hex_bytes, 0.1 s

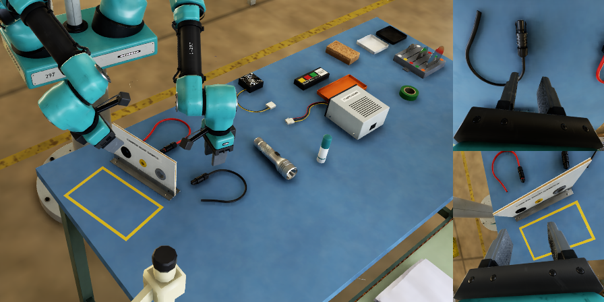R -212 895 926, 37 83 42, 61 12 -79, 60. L 57 1016 1003, 0 100 0, -45 0 89, 34. Camera 1081, 6 70 71, 100 -9 0

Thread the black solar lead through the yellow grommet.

7FA82580282380E7AC5C88078028718008007FFA36
